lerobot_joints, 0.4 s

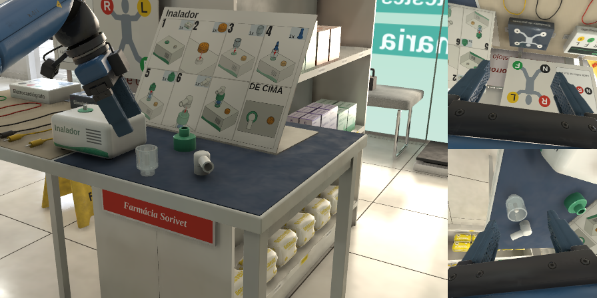R joints -5 -15 121 -21 -92 74, 389 -270 103, 25 -34 -91, 93 33 13, 73. L joints -17 20 113 0 -98 0, 601 54 295, 55 -17 -82, 30 96 0, 94. Torso joints 805. Camera -388 -746 349, 89 34 -32, 35 -94 0
{"right_j1.pos": -4.8, "right_j2.pos": -15.5, "right_j3.pos": 120.8, "right_j4.pos": -21.2, "right_j5.pos": -91.8, "right_j6.pos": 73.6, "right_grip.pos": 78, "left_j1.pos": -17.1, "left_j2.pos": 20.1, "left_j3.pos": 112.8, "left_j4.pos": 0.2, "left_j5.pos": -97.8, "left_j6.pos": 0.1, "left_grip.pos": 100, "t1.pos": 804.8}

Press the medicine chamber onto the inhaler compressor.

{"right_j1.pos": -3.7, "right_j2.pos": -26.5, "right_j3.pos": 120.4, "right_j4.pos": -23.9, "right_j5.pos": -68.6, "right_j6.pos": 47.0, "right_grip.pos": 78, "left_j1.pos": -17.1, "left_j2.pos": 20.2, "left_j3.pos": 112.6, "left_j4.pos": 0.2, "left_j5.pos": -97.8, "left_j6.pos": 0.1, "left_grip.pos": 100, "t1.pos": 804.8}
